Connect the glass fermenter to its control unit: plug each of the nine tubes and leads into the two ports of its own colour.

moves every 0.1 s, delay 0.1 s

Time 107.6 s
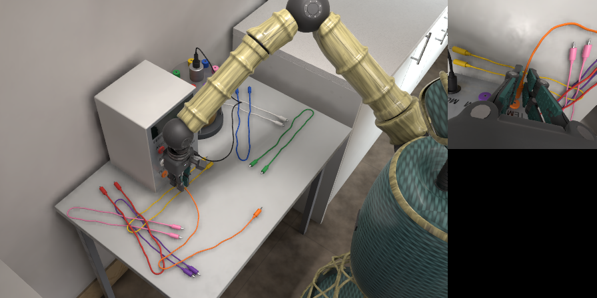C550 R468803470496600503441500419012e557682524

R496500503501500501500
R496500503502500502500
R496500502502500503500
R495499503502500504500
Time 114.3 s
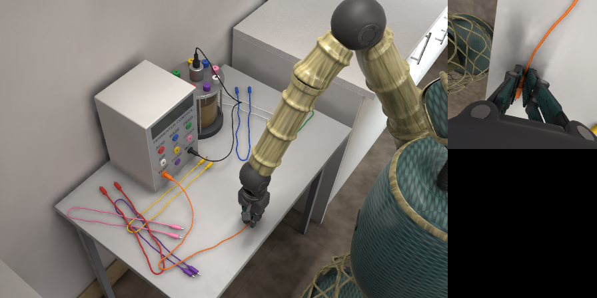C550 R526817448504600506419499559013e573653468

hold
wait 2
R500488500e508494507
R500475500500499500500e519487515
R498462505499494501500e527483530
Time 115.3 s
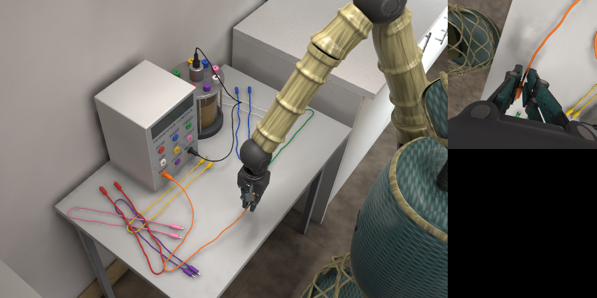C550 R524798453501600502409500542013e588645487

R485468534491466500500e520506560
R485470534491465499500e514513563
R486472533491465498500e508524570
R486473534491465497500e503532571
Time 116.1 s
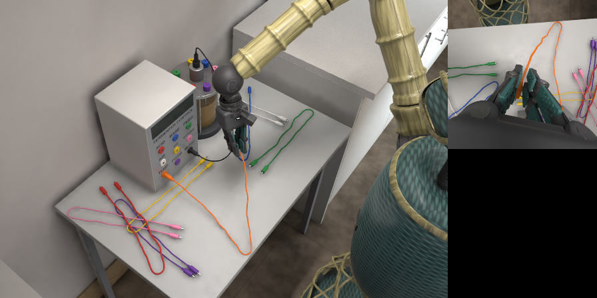C550 R512771483517597480419503442013e599662542

R487472532496463492500
R488473532497463491500
R488475531499462490500e475515499
R487476529500462490500
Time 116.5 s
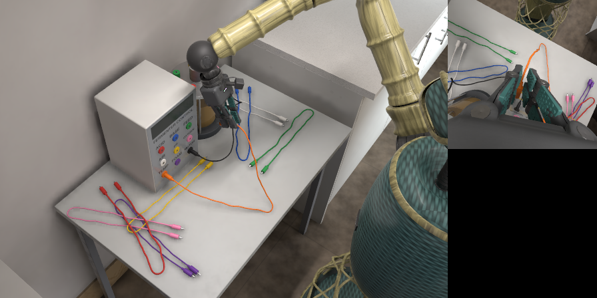C550 R507759498538592489462504408013e592670547

R486476529501462490500e477502483
R486477528503461489500e481483461
R486479525505461489500e485470443
R485480522507461490500e490465434
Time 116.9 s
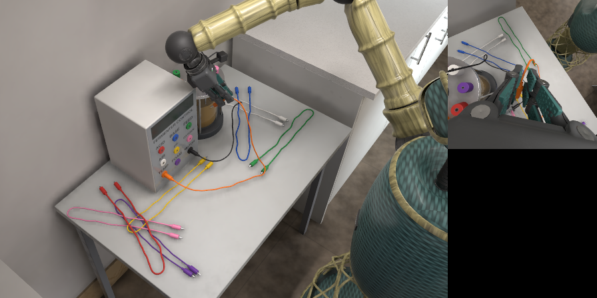C550 R501749512551585514519505402013e583670541

R485481523508460490500e496465430
R485482524509460491500e501472442
R485484523511460492500
R485486523513460493500
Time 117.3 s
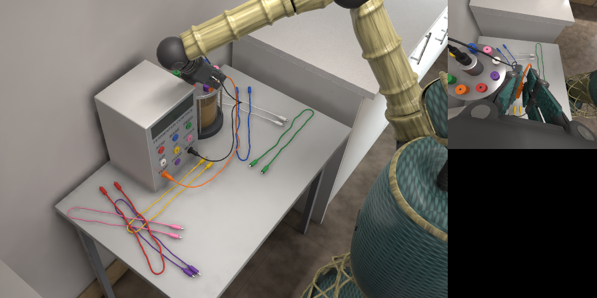C550 R495740523546574550570505429013e580657515

R485487523513461494500
R486487521514461496500e525490513
R487488520515460498500e531492522
R486491521515461500500e535491520
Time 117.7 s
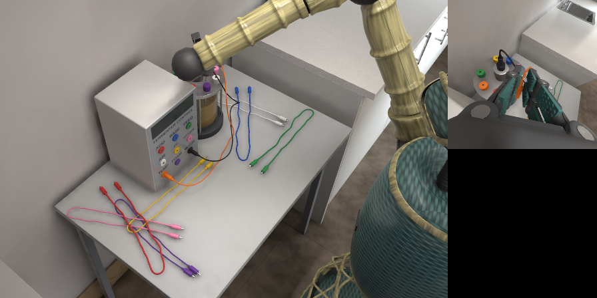C550 R489734534514558580598505480013e588652515

R484492517516461502500e535492518
R480495511517462504500e531495519
R477498506517464506500e524500521
R474504501516467508500e513505522
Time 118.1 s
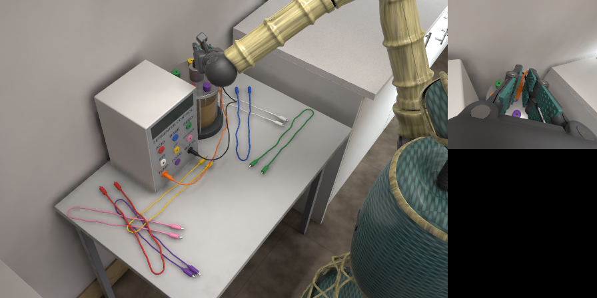C550 R482731542465537586593503536013e602650523

R473509494515470509500e502510521
R475516490513474509500e490511514
R479526490509481508500e481515513
R486530491505488506500
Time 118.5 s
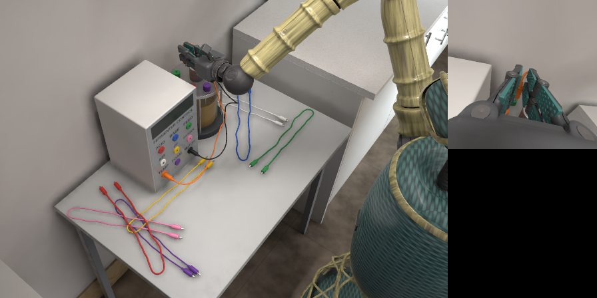C550 R471734542428513569569500572013e603653532

R493525495503494503500
R498516497
R501508497
R500504498
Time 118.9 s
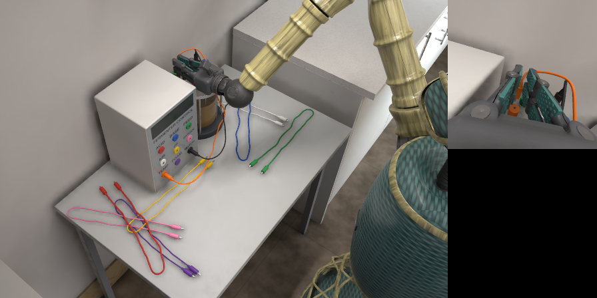C550 R468745540421506561561499579013e595659535

hold
hold
R500500500
hold
hold
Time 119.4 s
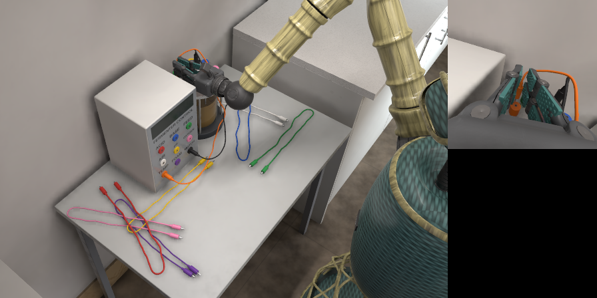C550 R468746540421506561561499579013e595659535

R501500501
R502501501499500500500
R502502502
R502503502
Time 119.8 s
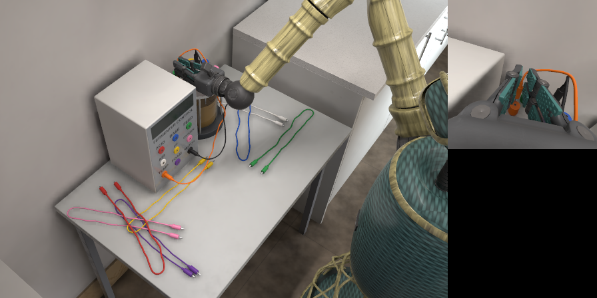C550 R468746541421506561561500579013e595659535

R501504501
R500504500
R500504499
R500505499
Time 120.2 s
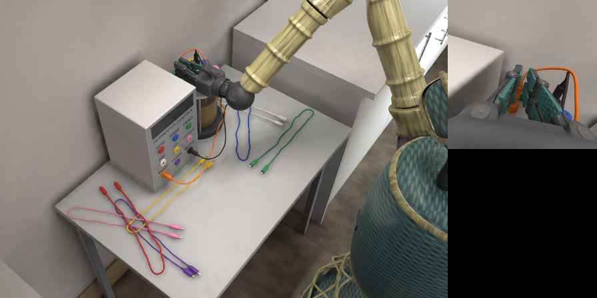C550 R468748541421506561561500579013e595660536

R500505500e497504504
R500505500
R500505500
R500506500500500499500
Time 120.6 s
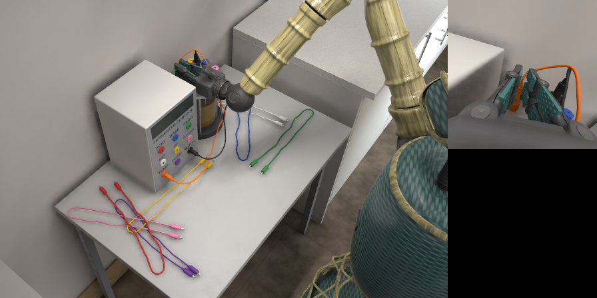C550 R469749541421505561561500579013e593661537

hold
R499501500500500500500
R499501500499500499500
hold
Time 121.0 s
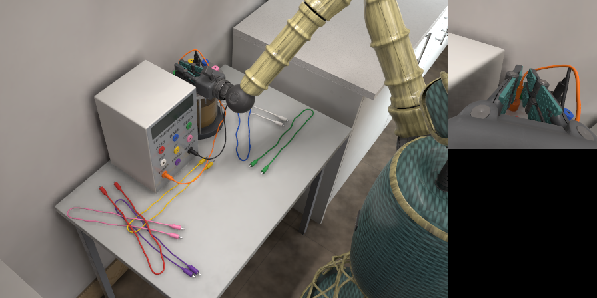C550 R469749541421505561561500579013e593661537

hold
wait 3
R499500500500500499500
R499498500
R499499500499500499500
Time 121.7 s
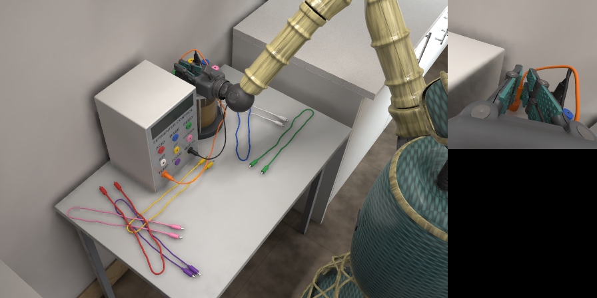C550 R468749541421506561561499579013e593661536

R499502500
R500505500
R500506500
R499507500
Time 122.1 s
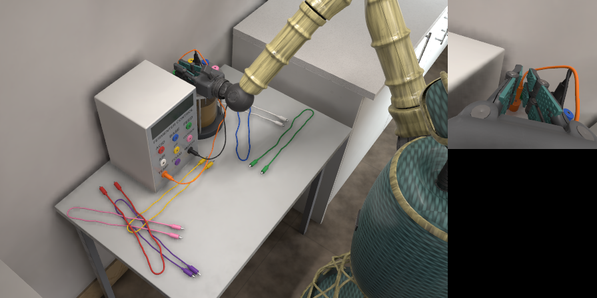C550 R468749541421506561561500579013e593661536

R499501500500500500500
hold
R499501501499500499500
hold
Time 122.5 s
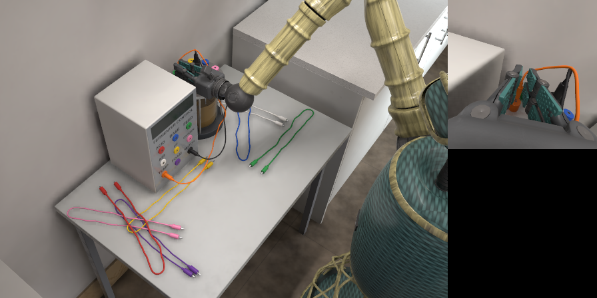C550 R468750541421506561561500579013e593661536

hold
R500500499
hold
R501501499
R501503498
R501504498
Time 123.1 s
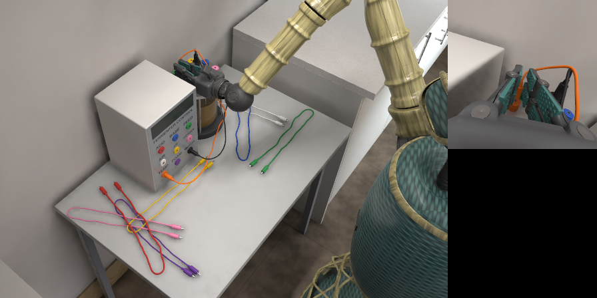C550 R468750541421507561561500579013e593661536

R502505498
R501505498
R499505498
R498505499
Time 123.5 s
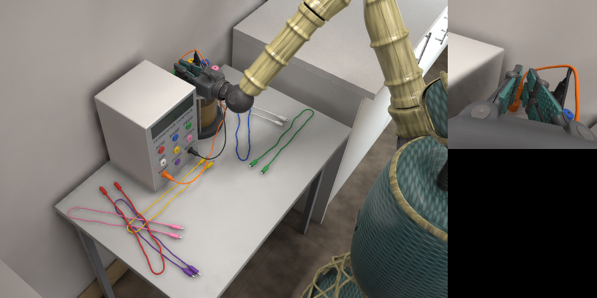C550 R468750541421505561561500579013e592661536

R498505501
hold
R501501500
R501500499
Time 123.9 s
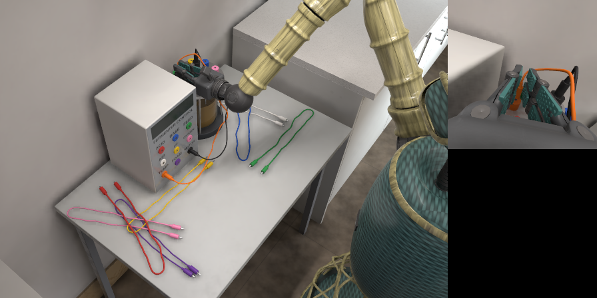C550 R468751542421507561561500579013e592661536

R501500498
hold
hold
hold
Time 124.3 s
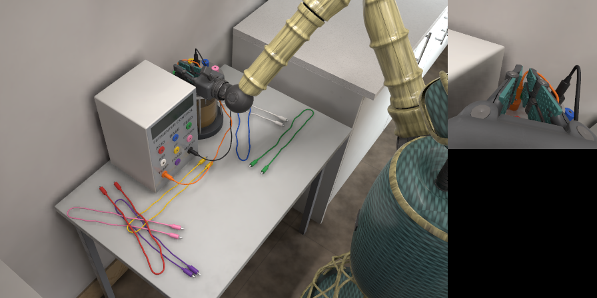C550 R468751541421506561561500579013e592661536

R501503498
R501505498
R501507498
R500508498
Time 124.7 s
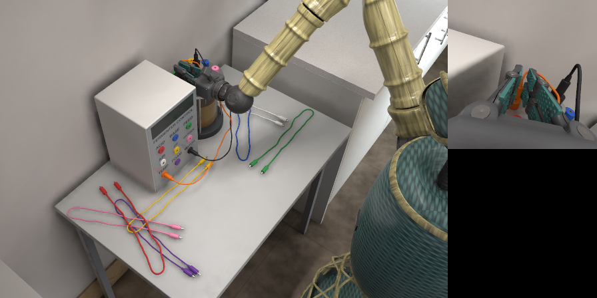C550 R468752541421506561561500579013e591661536

R500509499
R500510499499499498500
R500511499
R500511499e498505505
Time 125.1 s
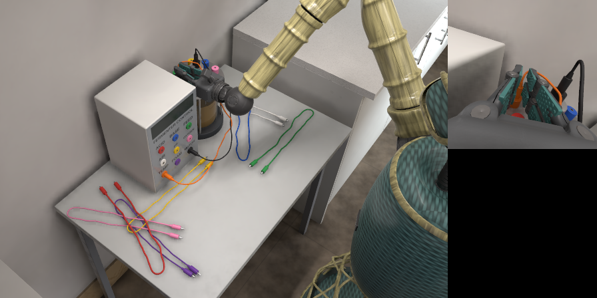C550 R468753541421505561561499579013e590662536

R500511499
hold
hold
R500507499
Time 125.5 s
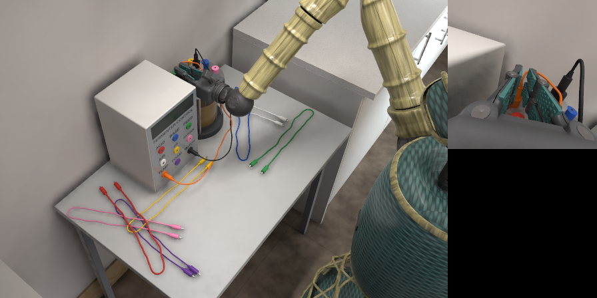C550 R468753541421504561561499579013e590663537

R500503499
R500500499
R500499499498500498514
hold
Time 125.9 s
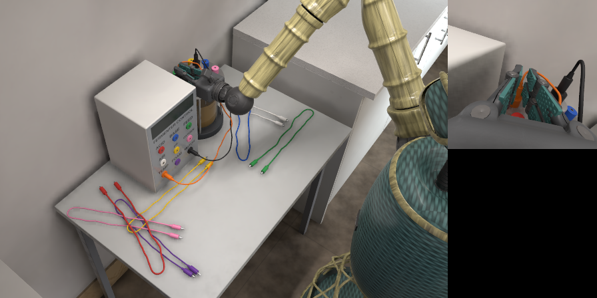C550 R468753541421506561561499579013e591662536

hold
R500499500
hold
hold
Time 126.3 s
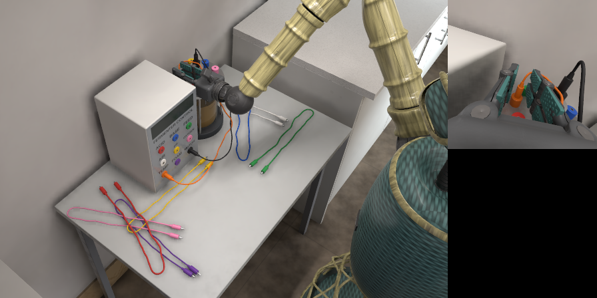C550 R468753541421507561561499579027e591662536

hold
R509498493
R519496486
R528493481e515489497
R532493482499501500500e519489498
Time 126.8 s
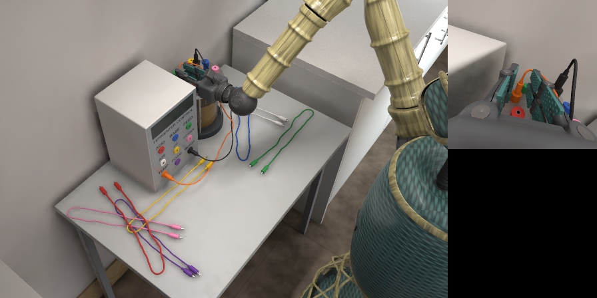C550 R472752538421507561561500579027e594660535

R537497497498503499500e524490502
R541499512498506498540e530491507
R546500526497509497500e536493511
R549502534495513496500e539494512
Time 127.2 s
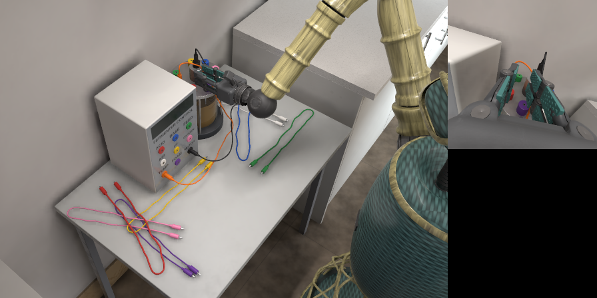C550 R488750536423510564564500577028e604655536

R546503533493516496500e533494508
R540504525492518495500e522493500
R528504509492520495500e503491488
R516503492491522496500e484491477
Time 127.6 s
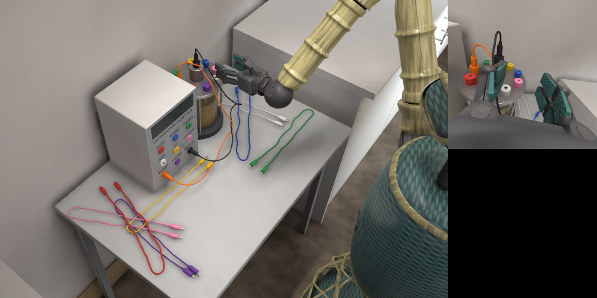C550 R508751549439521577579503562067e619653539

R502504472490524496500e464492466
R492505456489526497500e449496459
R484505447489527497500e443501458
R480505443489526498500e444507460
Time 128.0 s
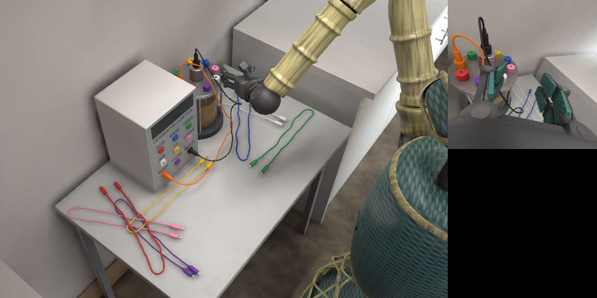C550 R510753539469535589595506531067e606650527

R478506443489526499500e446511463
R478507444489526500500e449515467
R478509446488528502500e452519472
R479510447488530503500e455522476
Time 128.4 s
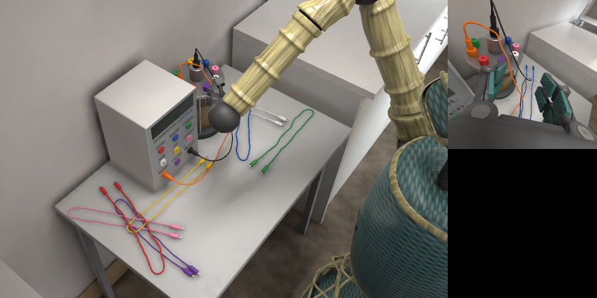C550 R501755516505549587599506491067e583654511

R479510449488531504500e459524480
R479511451488532506500e463524484
R479512452488533507500e467523486
R479513452489533508500e471522488
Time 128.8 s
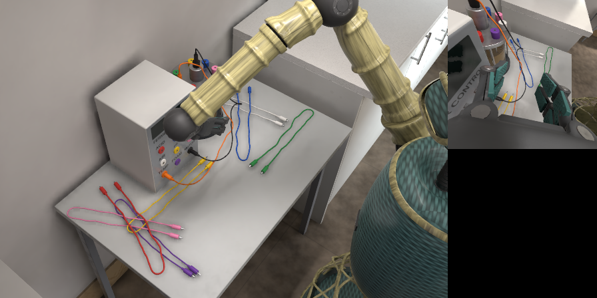C550 R492760494536565567584508447067e565663502

R478515452491532509500e475521489
R477515452492532510500e479518491
R476515452493533511500e483515491
R476515453494533512500e487512490
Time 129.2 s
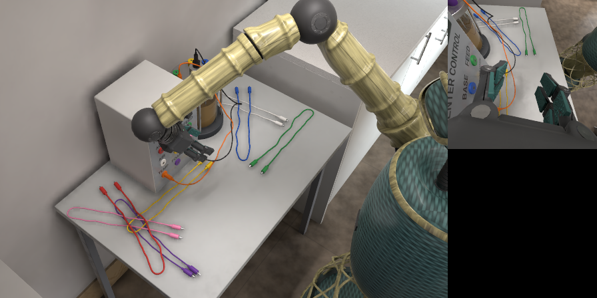C550 R483766473552578535549507413067e554672497

R476517453495532513500e490509489
R475517453496532513500e493506488
R475518454498533513500e495502484
R475520454500533513500e497500480
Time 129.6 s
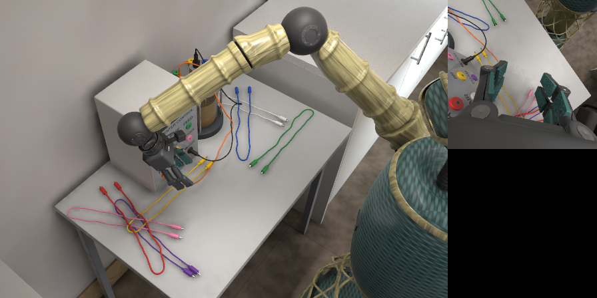C550 R472773453546589506502506400067e549676491

R476521455501533514500e498498475
R476522456502532514500e500496469
R477523457504532513500e500497460
R476524456506532512500e499500454
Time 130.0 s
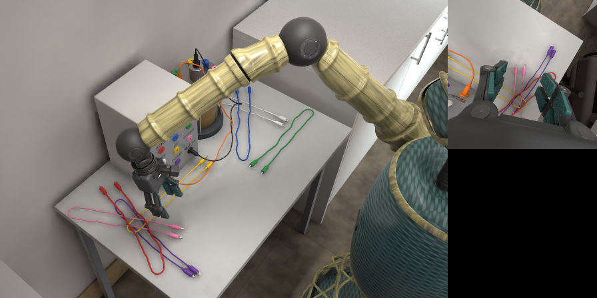C550 R462782434527596491455504411067e548676480

R477528458507532511500e494508460
R479531461507530510500e490515470
R484535470505523507500e485521482
R490536479504514505500e484522493
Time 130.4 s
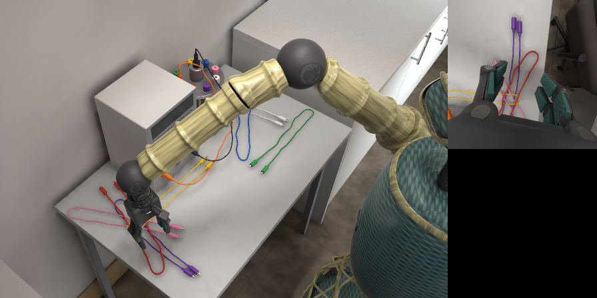C550 R452794416508600493419502441067e545679463

R495529490502507503500e485519504
R498520496e489515512
R499511500e492510513
R500507500e495506510
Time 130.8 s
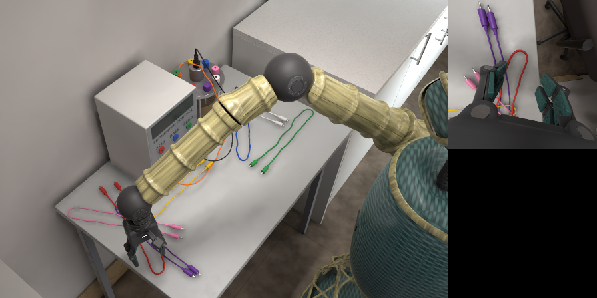C550 R449806410503600496412501453067e539687463

R500502500e498502505
Re499501502
hold
hold
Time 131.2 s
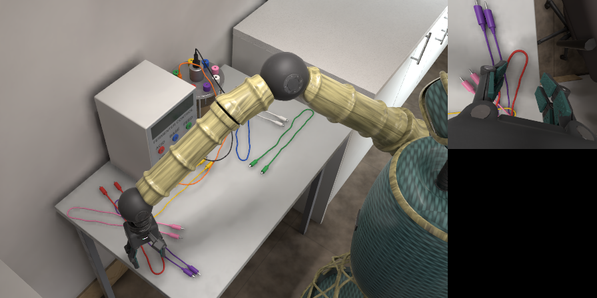C550 R449808410502600496412500453067e537689466

R500504499500500500460
R500508499500501500460
R500511499500501500460
R500511499500500500465
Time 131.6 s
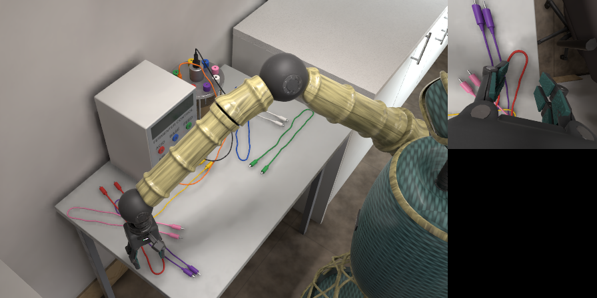C550 R449810410502600496412500453053e537690465

R500511499
R500511499
R501510500
R501508500
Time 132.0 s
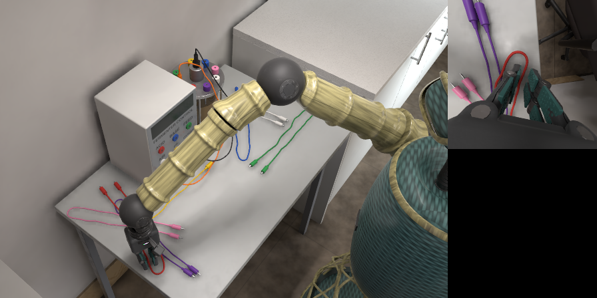C550 R449815410502600496412500453018e535692464

R501506499
R500505499
hold
R500501500500500500491
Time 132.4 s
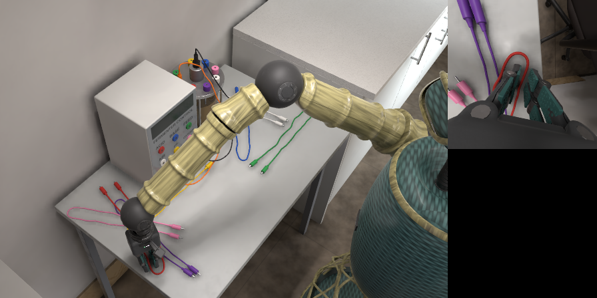C550 R450817410502600496412500453018e534694464

R500501500500500500491
R500501500500500500491
R500501500500500500493
hold
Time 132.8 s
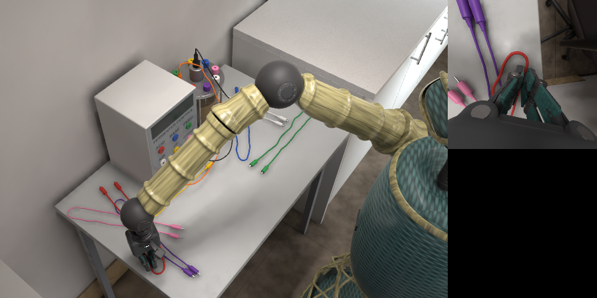C550 R449818410502600496412500453008e534694463

hold
hold
hold
R498490505
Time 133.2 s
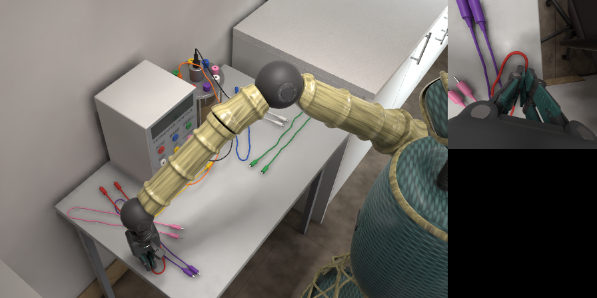C550 R449818410502600496412500453005e534694463

R496479511
R494468515e507487514
R493462516e508486516
R493459516e510485514
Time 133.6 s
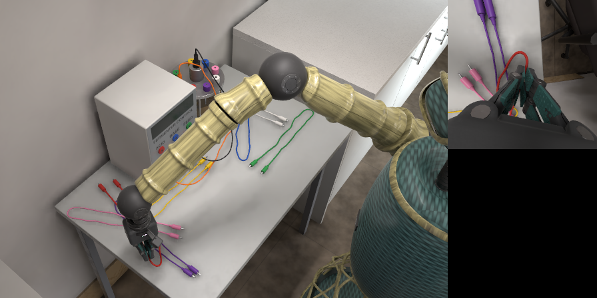C550 R448808415502600496412500453005e536690467

R494459516e510485512
R494458515e510486511
R494459515e509487510
R493460516e509488509
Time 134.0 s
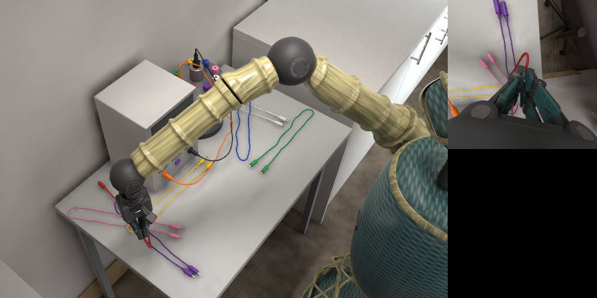C550 R445790421502600496412500453005e541683473

R492460517e508489509
R492461519500501500500e507491509
R492461519500502500500e507492509
R492461518501502500500e506493507
